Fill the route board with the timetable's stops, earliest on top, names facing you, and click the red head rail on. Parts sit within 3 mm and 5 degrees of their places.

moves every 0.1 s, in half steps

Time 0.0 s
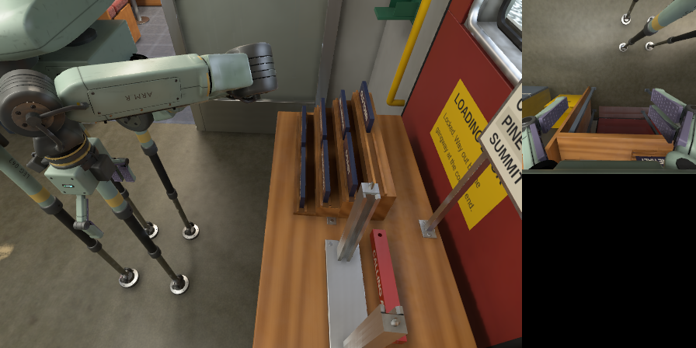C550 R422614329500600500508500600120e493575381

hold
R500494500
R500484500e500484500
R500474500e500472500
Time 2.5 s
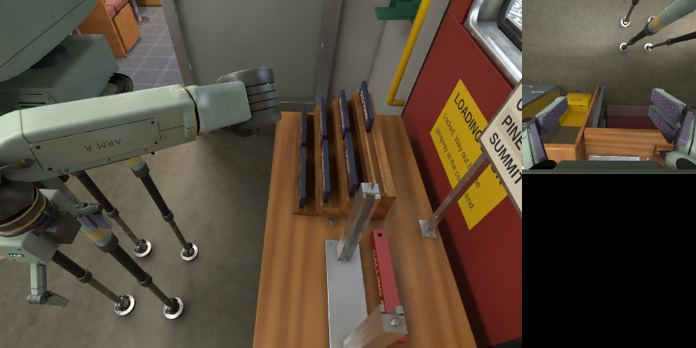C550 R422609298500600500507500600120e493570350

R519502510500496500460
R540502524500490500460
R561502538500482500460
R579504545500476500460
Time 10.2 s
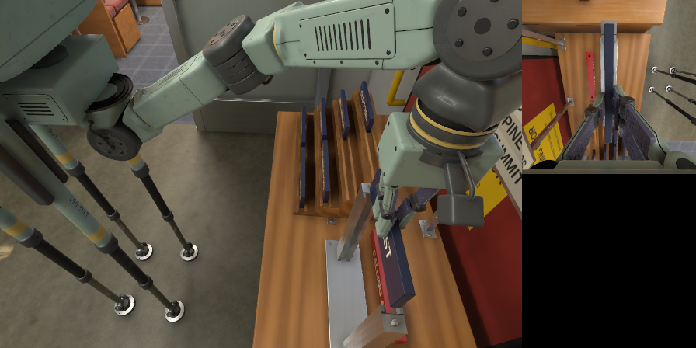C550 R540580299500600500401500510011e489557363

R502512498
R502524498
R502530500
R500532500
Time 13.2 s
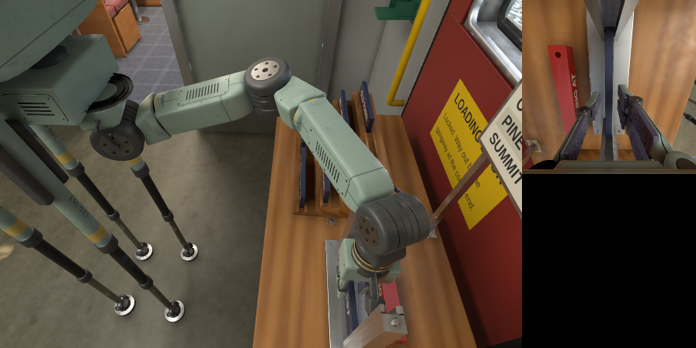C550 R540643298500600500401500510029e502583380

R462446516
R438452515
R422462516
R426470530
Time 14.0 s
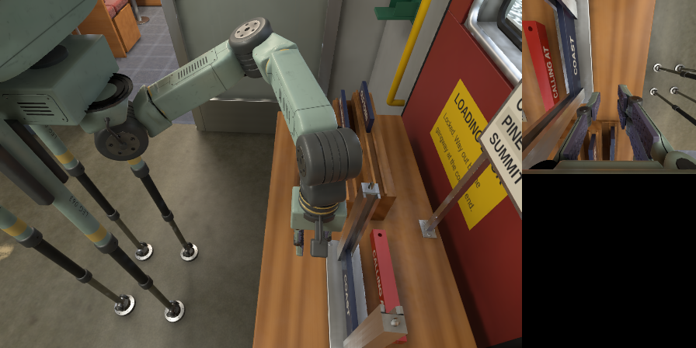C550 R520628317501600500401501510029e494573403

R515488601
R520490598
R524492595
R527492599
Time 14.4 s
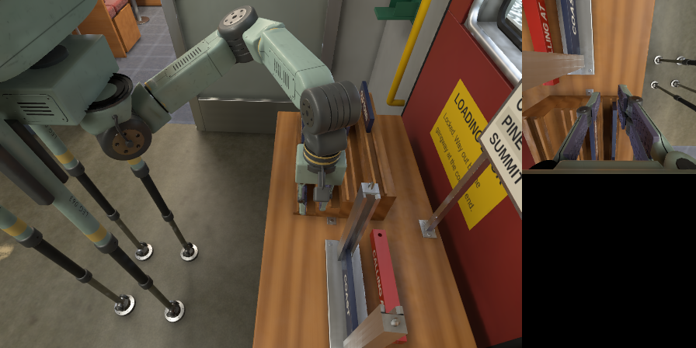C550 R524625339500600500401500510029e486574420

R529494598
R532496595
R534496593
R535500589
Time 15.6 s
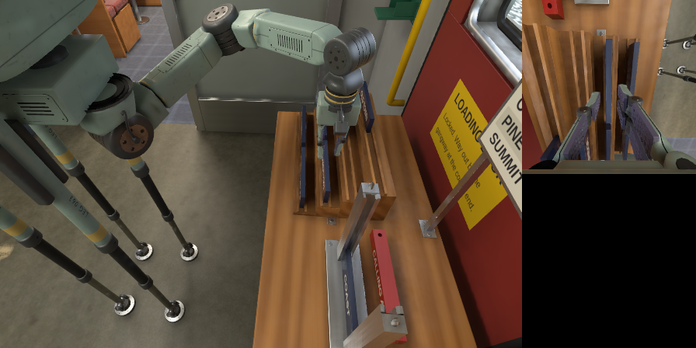C550 R538625375500600500401500510029e474578438

R502534508
R501550506
R500556502
R500544502
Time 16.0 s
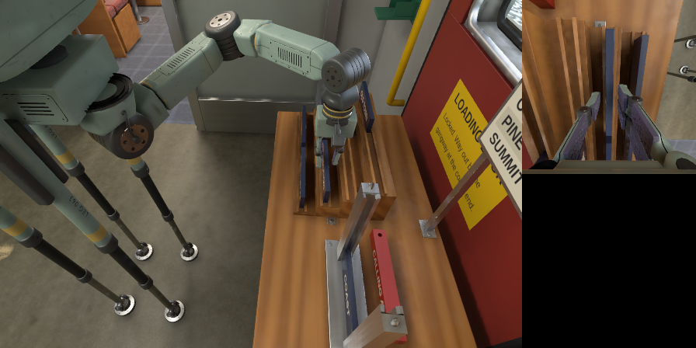C550 R538636377500600500401500510029e475583440

R498528500
R500514500
hold
hold
R500500500500500500472
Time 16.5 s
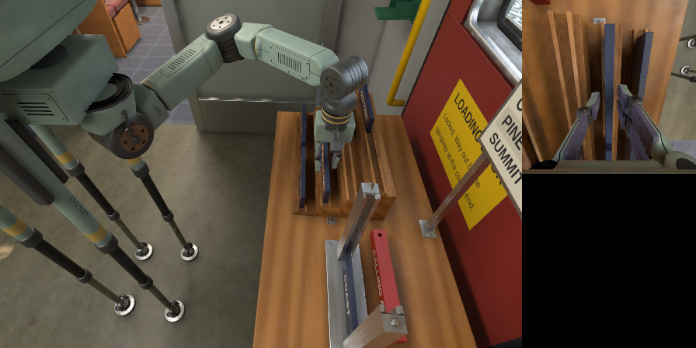C550 R538639377500600500401500510029e475585441

hold
R500502500
hold
hold
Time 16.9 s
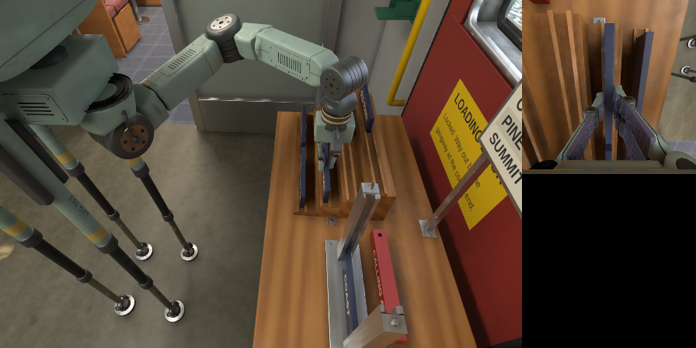C550 R538639377500600500401500510012e475585441

hold
hold
hold
hold
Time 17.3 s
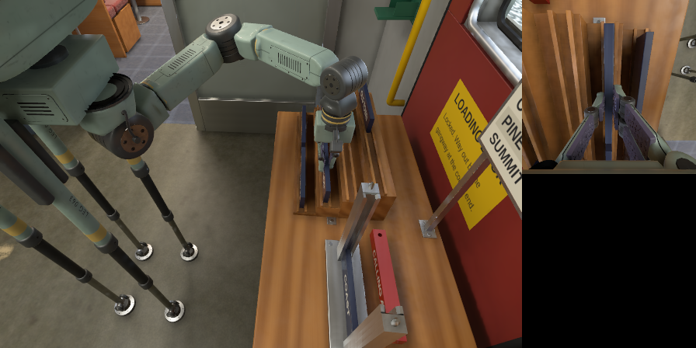C550 R538639377500600500401500510011e475585441

hold
R500482500
R500462498
R497440484
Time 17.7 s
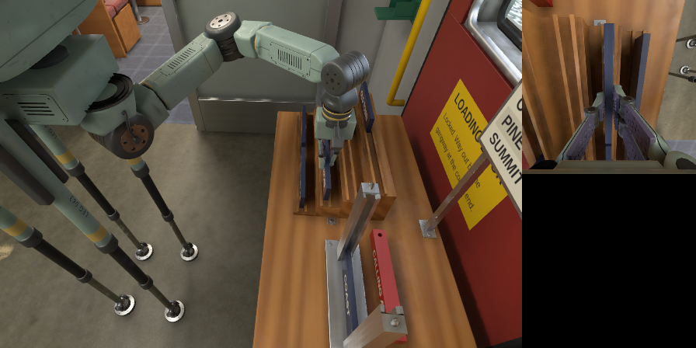C550 R538635377500600500401500510011e474583440

R493426469
R491418455500500500500
R491418445
R488420433
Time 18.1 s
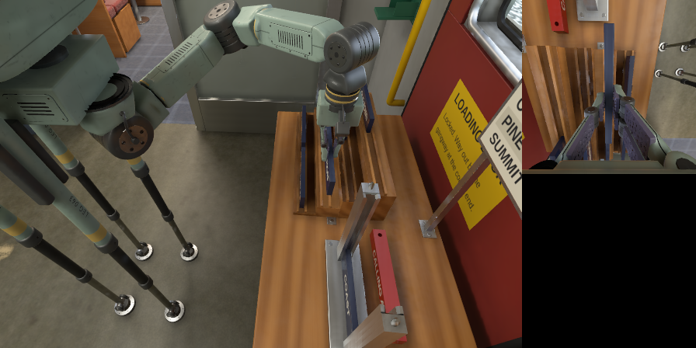C550 R536617367500600500401500510011e477574433

R487428429
R488432423
R489436418
R489438417
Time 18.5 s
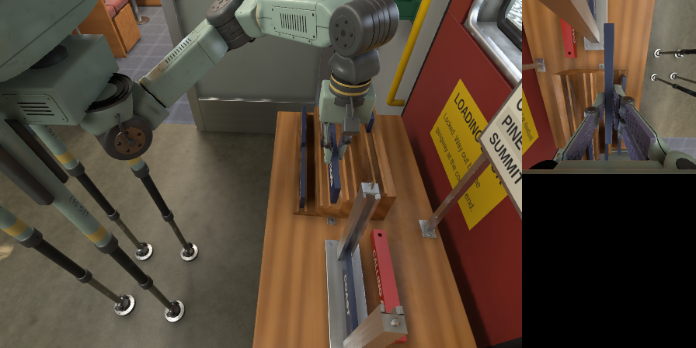C550 R533602351500600500401500510011e482565421

R491440416
R495440417
R499440418
R504436420
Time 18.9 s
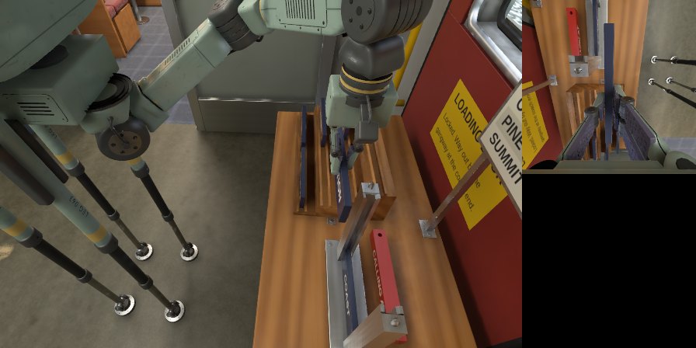C550 R532589332500600500401500510011e486558403

R508436419
R513444416
R520452412
R527476413
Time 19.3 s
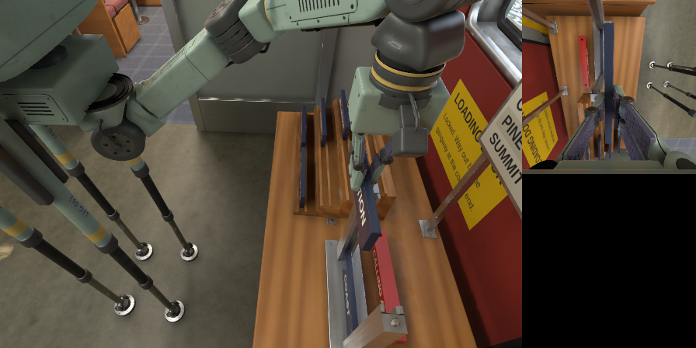C550 R535576313499600500401499510011e488554380

R527500413
R521520436
R515526462
R507518486
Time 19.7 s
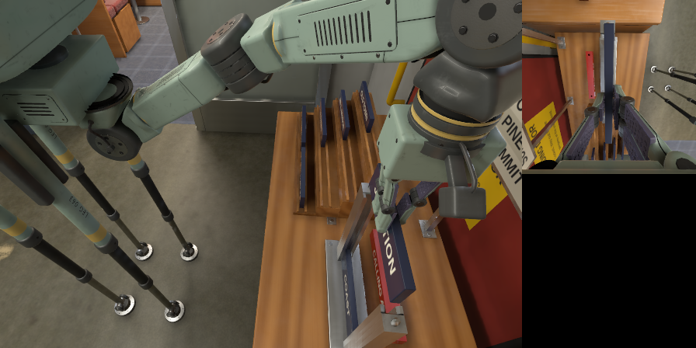C550 R540578299500600500401500510011e489557362

hold
hold
hold
R500512500
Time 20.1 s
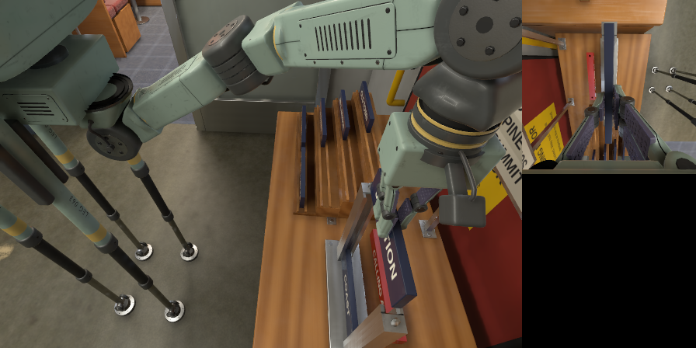C550 R540579299500600500401500510011e489557362

R502526500
R502530502
R500530502
R498544500
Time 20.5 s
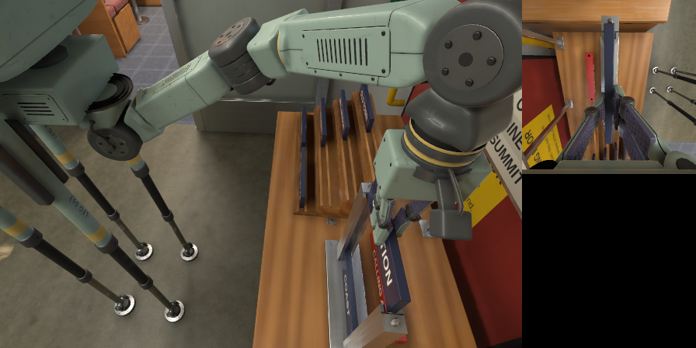C550 R540586299500600500401500510011e491559366

R500566500
R502580500
R500588500
R500590500
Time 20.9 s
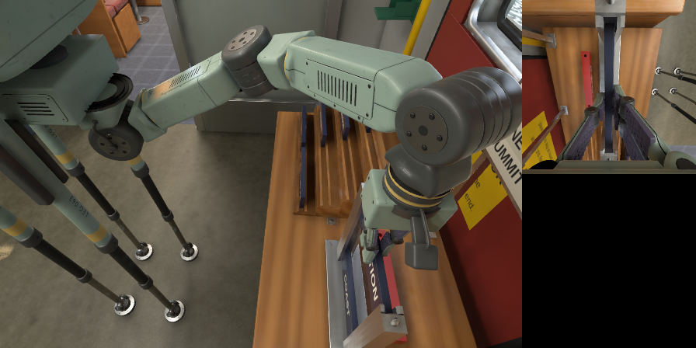C550 R540603298500600500401500510011e495566373

R500592500
R500594502
R500588500
R500576500
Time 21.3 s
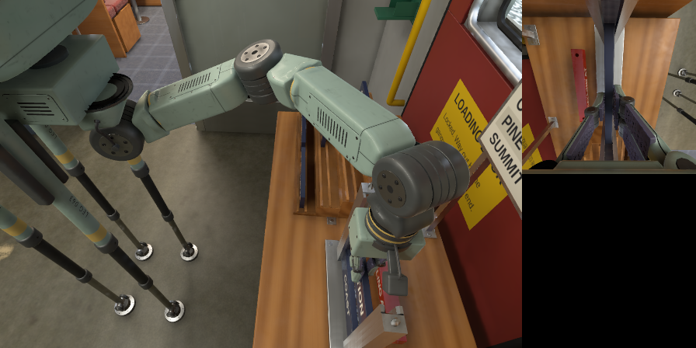C550 R540623298500600500401500510011e499575378

R500566500
R500544500
R500524500
R500512502
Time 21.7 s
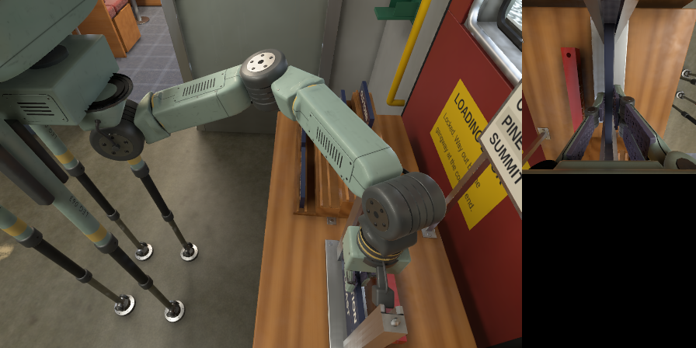C550 R540634298500600500401500510011e501580379

R500504500500500500517
R500502500
hold
hold
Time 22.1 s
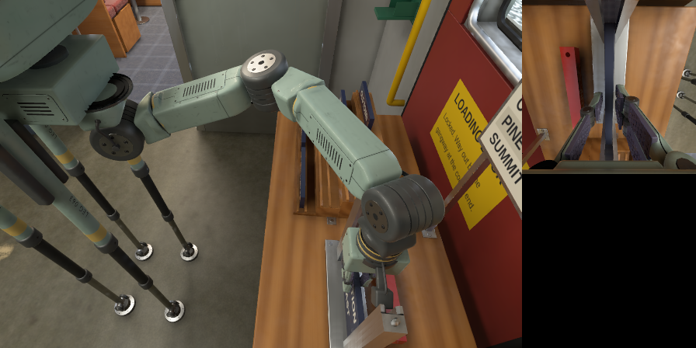C550 R540635299500600500401500510025e501580380

hold
hold
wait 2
R500478500
R496454501
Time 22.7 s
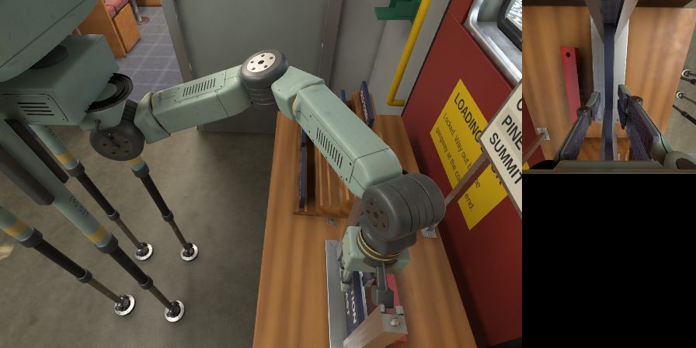C550 R540634299500600500401500510028e501579379

R473444510
R449448519
R425462524
R414480526
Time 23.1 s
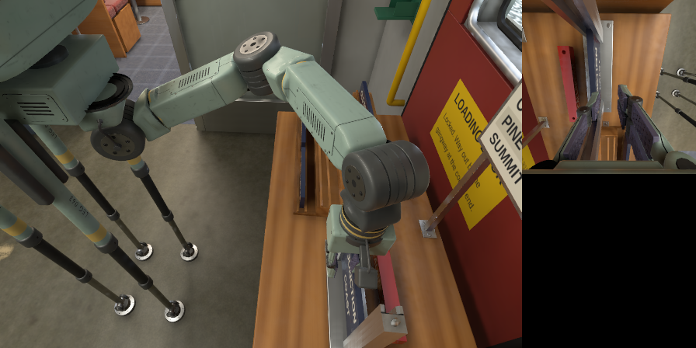C550 R530622302501600500401501510029e498572386

R426496548e485492566
R452508575
R473514596
R487516605
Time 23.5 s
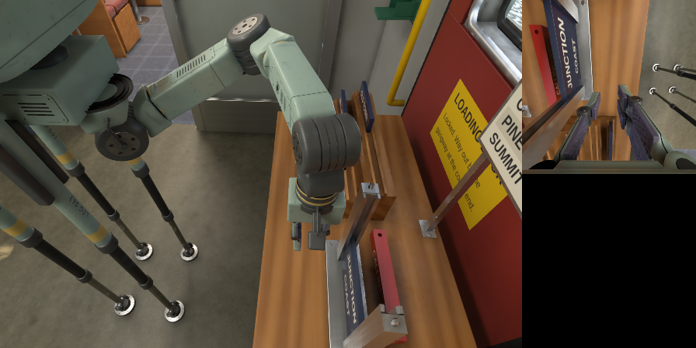C550 R518623317501600500401501510029e493571404

R498514609
R505514611
R507514611
R509514611
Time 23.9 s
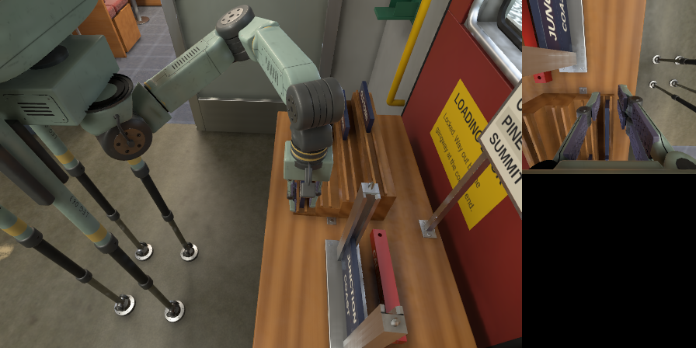C550 R518626341501600500401501510029e484575425

R511512610
R511510610
R512510608
R512510608
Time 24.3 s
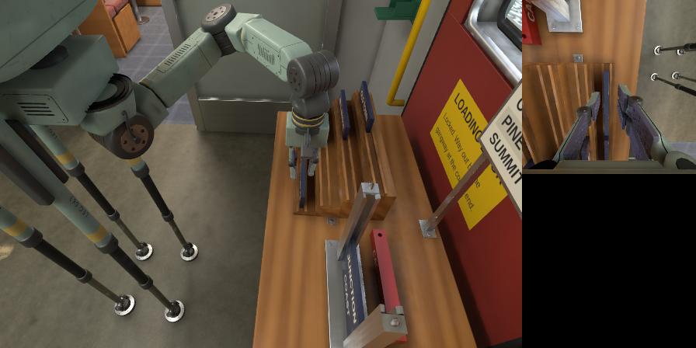C550 R520628365500600500401500510029e472579441

R513510612
R514508607
R514510607
R514510607
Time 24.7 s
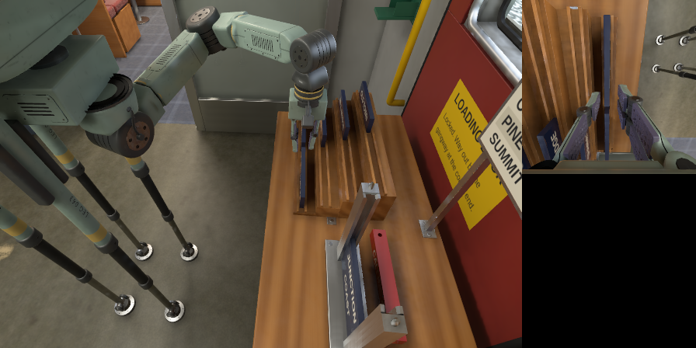C550 R523630387500600500401500510029e459584452

R514508607
R514508607
R514508607e455486518
R515508599e460480512
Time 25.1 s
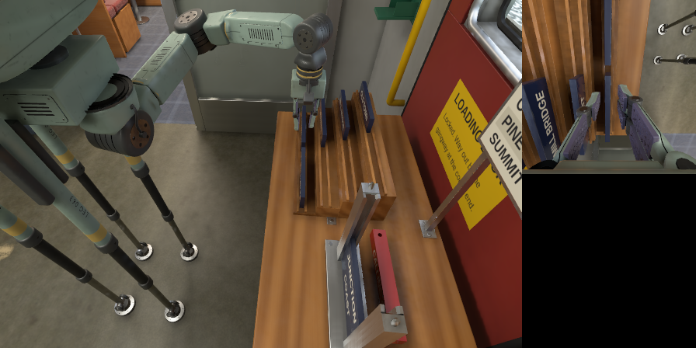C550 R527632413500600499401500510029e449586457

R511504582e473494510
R507504556e485504507
R504502528
R502500508
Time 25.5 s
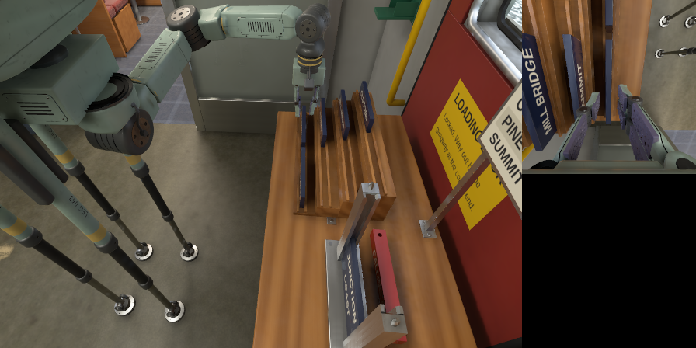C550 R528633427500600500401500510029e445586459

hold
hold
R502516502
R503534505
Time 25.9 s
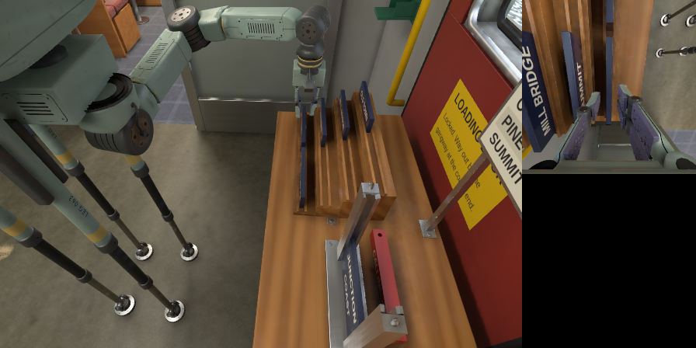C550 R529635427500600500401500510029e445586459

R501550506
R501554504
R500544500
R500528500
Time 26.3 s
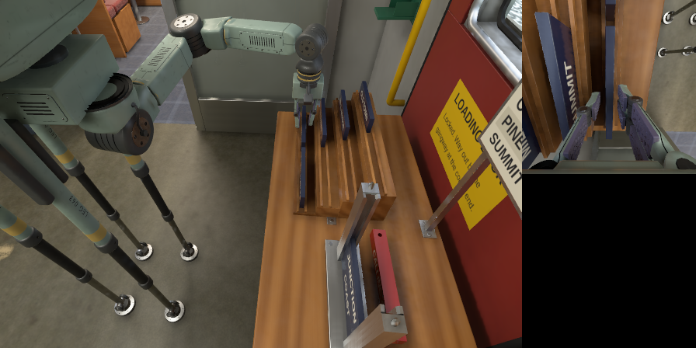C550 R529645428500600500401500510028e445591460

R500514500
R500504500
hold
R500500500500500500472
hold
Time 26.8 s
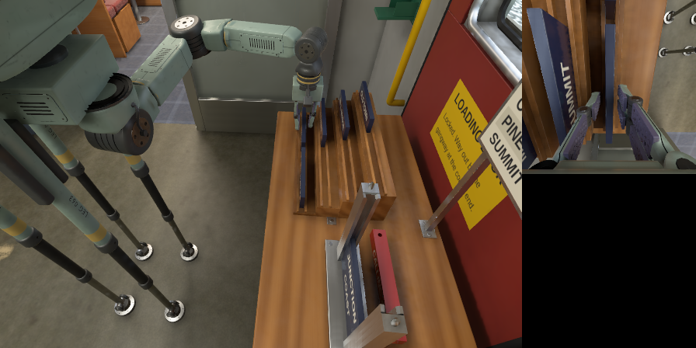C550 R529647428500600500401500510028e445592460

R500502500
hold
hold
hold
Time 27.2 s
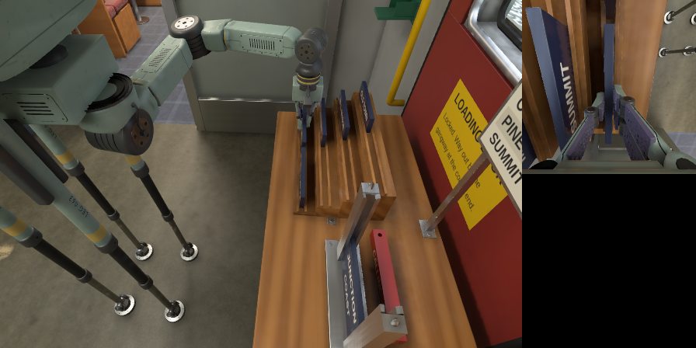C550 R529647428500600500401500510012e445592460

hold
hold
hold
hold
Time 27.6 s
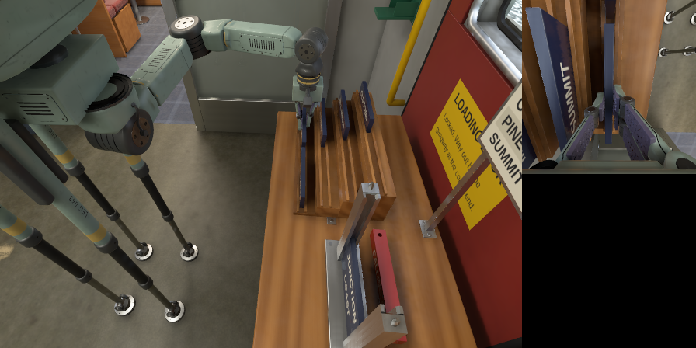C550 R529647428500600500401500510011e445592460

R500480500
R500460500
R504434497
R506418489
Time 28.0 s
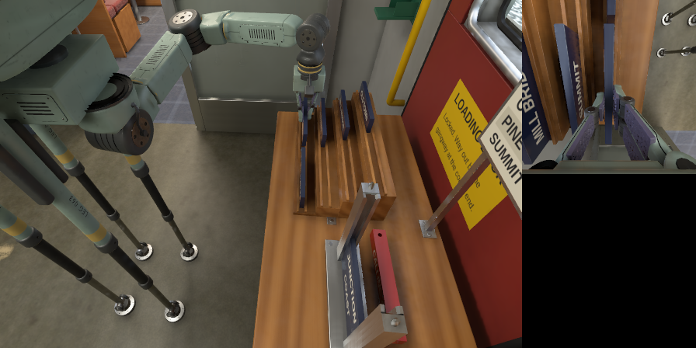C550 R529636427500600500401500510011e445588460

R509412465
R512418442
R513434424
R510446412
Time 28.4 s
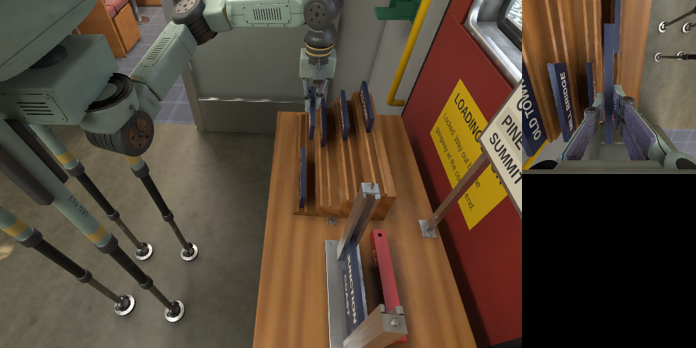C550 R532620413500600500401500510011e452578454

R507452407
R506452403
R507450405
R506446411
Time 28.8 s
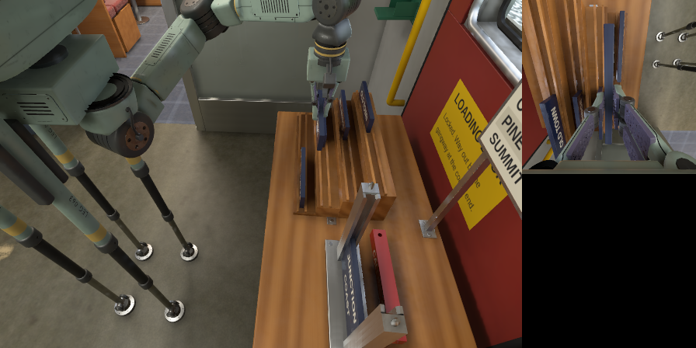C550 R533609392500600500401500510011e461571445

R506440411
R506438411
R506438413
R505438417
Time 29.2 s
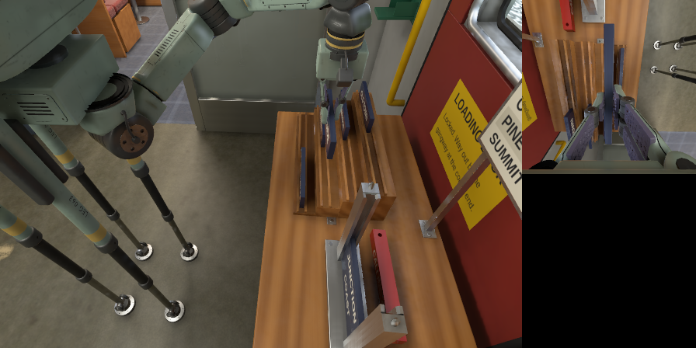C550 R534595373500600500401500510011e470563433

R504438413
R506440409
R507446405e543488424
R507452405e544496419
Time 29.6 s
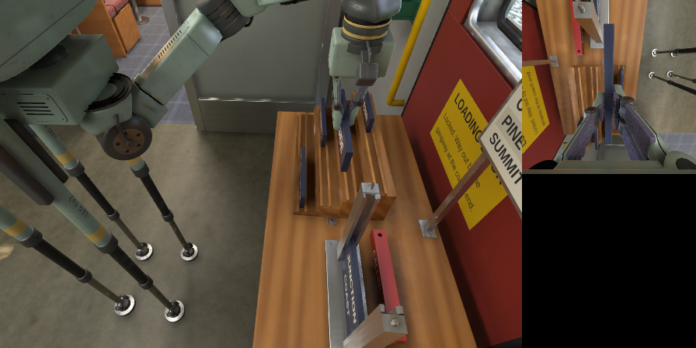C550 R536582353500600500401500510011e479557417

R508462402
R507466398
R507472396
R507480398
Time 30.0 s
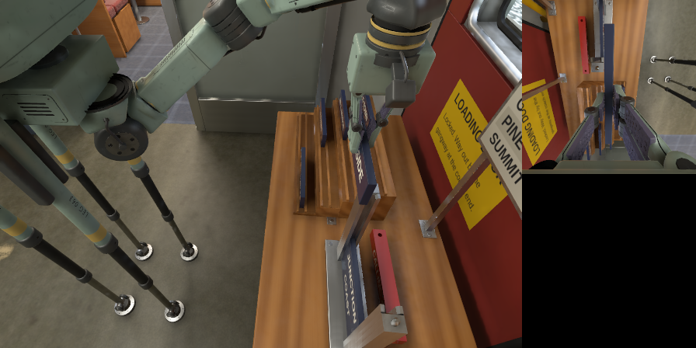C550 R537575330499600500401499510011e486554396

R509488396
R509496394
R509508396
R507516405
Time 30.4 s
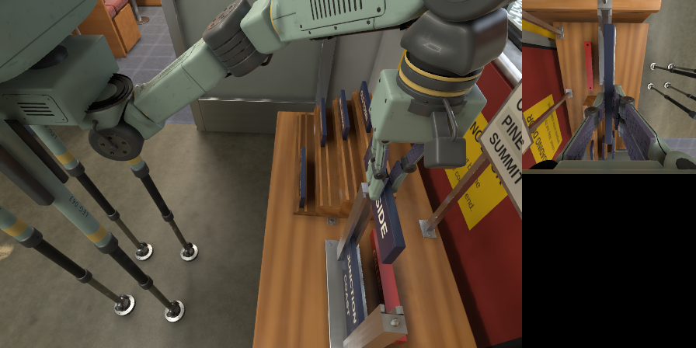C550 R539575307499600500401499510011e489555372

R505522427
R505522456
R504514481
hold
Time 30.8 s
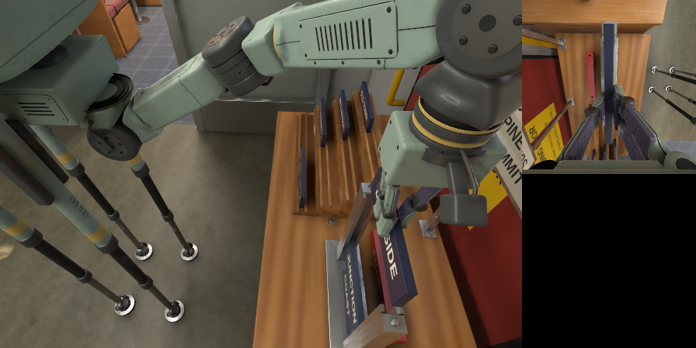C550 R540579299500600500401500510011e489557362

hold
R500500500
R500502500
R500512500
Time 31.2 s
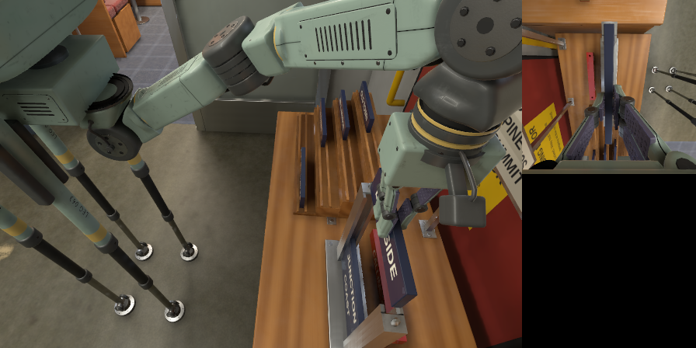C550 R540580299500600500401500510011e489557362

R500524500
R500528500
R500528500
R500542500
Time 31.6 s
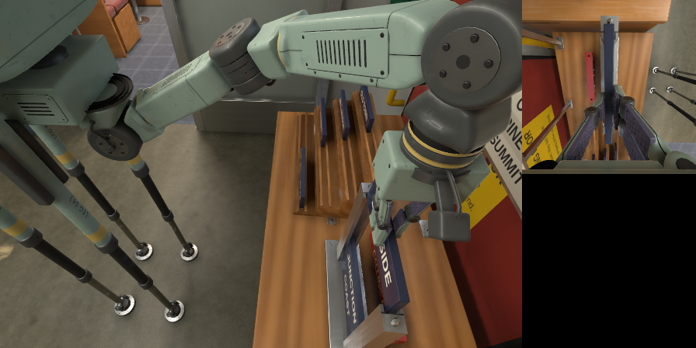C550 R540586298500600500401500510011e491559366

R500562500
R500578500
R500586500
R500588500
